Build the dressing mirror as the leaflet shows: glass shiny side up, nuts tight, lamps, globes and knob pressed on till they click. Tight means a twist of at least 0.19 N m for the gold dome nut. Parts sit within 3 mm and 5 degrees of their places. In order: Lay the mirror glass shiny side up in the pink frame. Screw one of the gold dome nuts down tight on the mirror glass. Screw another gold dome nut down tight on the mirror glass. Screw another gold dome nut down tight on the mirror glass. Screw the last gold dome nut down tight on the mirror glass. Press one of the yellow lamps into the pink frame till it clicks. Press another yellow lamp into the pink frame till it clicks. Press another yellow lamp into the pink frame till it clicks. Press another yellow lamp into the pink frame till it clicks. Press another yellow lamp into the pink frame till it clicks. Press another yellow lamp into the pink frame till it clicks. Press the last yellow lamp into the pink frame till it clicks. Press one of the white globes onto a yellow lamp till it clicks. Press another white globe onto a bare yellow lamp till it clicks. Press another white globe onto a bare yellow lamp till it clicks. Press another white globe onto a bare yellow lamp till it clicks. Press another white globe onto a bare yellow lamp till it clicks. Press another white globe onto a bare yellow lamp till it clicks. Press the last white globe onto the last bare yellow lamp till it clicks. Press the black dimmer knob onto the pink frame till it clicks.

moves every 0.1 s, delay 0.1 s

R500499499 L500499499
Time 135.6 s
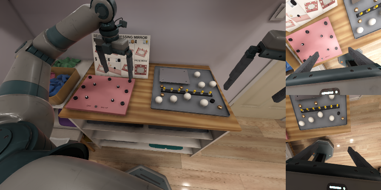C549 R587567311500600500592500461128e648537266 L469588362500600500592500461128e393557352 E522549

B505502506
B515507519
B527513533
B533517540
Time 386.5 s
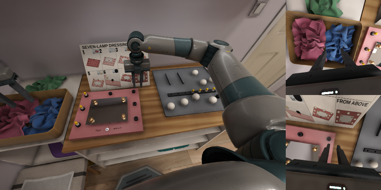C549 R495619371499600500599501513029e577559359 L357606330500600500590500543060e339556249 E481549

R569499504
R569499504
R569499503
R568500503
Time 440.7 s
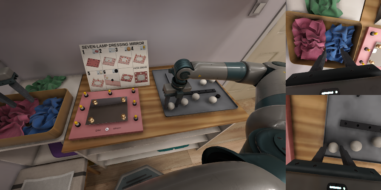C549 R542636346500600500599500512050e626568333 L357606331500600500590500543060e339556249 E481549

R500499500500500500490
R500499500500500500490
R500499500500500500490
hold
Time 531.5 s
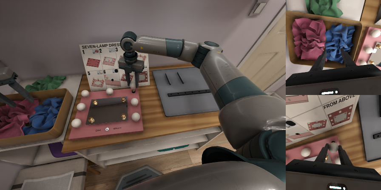C549 R485621375500600500594500467042e569561360 L357605330500600500590500543060e339556249 E481549

R501518500
R501515500
R501512500
R501509499
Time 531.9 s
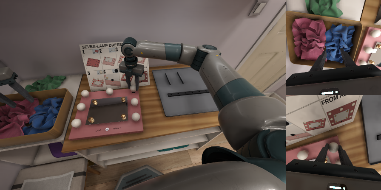C549 R485627375500600500594500467042e569564360 L357606330500600500590500543060e339556249 E481549

R501508499
R501507499
R501506500
R501504500
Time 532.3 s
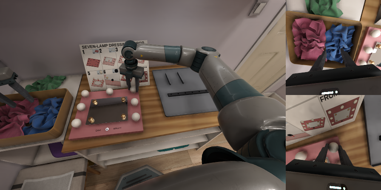C549 R485630375500600500594500467042e569566360 L357605330500600500590500543060e339556249 E481549

hold
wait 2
R501502499
R501500499
R501499499
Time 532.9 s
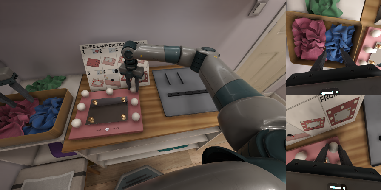C549 R485630375500600500594500467042e568566360 L357606331500600500590500543060e339556250 E481549

R501498499
hold
hold
hold
R501497499500500500516
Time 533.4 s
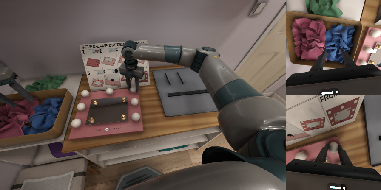C549 R485630375500600500594500467042e569566359 L357605330500600500590500543060e339556249 E481549

hold
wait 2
R501500500
hold
hold
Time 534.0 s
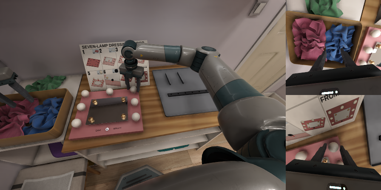C549 R485630375500600500594500467058e568566360 L357605330500600500590500543060e339556249 E481549

hold
R501491499
R503482499
R512471499
R525467498500498500500
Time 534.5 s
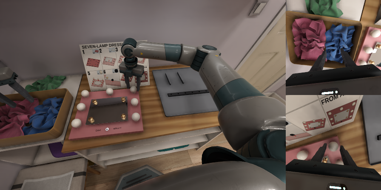C549 R485626375500600500594500467058e569565360 L357606330500600500590500543060e339556249 E481549

R543474497500497500500
R557486497500496500500
R566496497500495500500
R569499497500495500480
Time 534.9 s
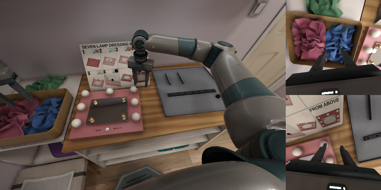C549 R500618374500600501596500471058e581560358 L357605330500600500590500543060e339556249 E481549

R569500496499495500500
R568499496499495499500
R568499496499495499500
R568499497500495499500
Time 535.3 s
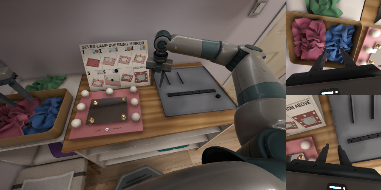C549 R524618373500600500597500477038e603560350 L357605331500600500590500543060e339556249 E481549

R568500496500495500500
R568500496500495500500
R568499496500495500500e547493461
R568499497500495499500e544491460
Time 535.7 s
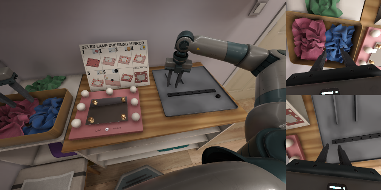C549 R547618372499600500599501483038e622559337 L357605331500600500590500543060e339556249 E481549

R568499496500495499500
R568499496500495499500
R568499496500495500500
R568499496500495500500
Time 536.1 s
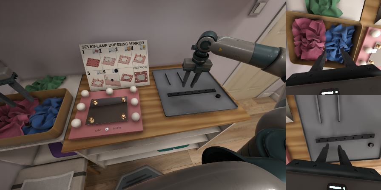C549 R571618371500600500599500489038e638555322 L357605331500600500590500543060e339556249 E481549

R568500496500495500500
R568500497500495499500
R568500497500494499500
R567502496500493499500
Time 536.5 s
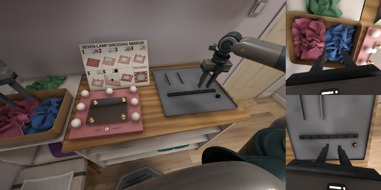C549 R595618370499600500600501496038e648553306 L357605331500600500590500543060e339556250 E481549

R564505496500494499500
R560509496500495499500
R549514497
R538516498
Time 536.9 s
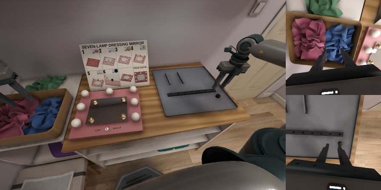C549 R617621369499600500600501503038e654550294 L357605331500600500590500543060e339556250 E481549

R523516498
R512512499
R504507499
R501503499
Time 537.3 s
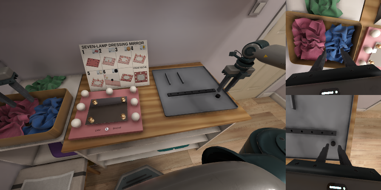C549 R625626369500600500600500504038e655549290 L357605331500600500590500543060e339556250 E481549

hold
hold
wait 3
R498498499
hold
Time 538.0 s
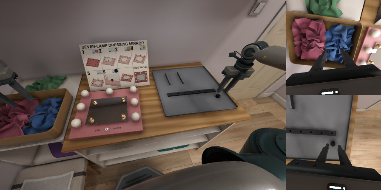C549 R626627369500600500600500503038e655549290 L357605331500600500590500543060e339556250 E481549

hold
hold
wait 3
R499507498
R499515498
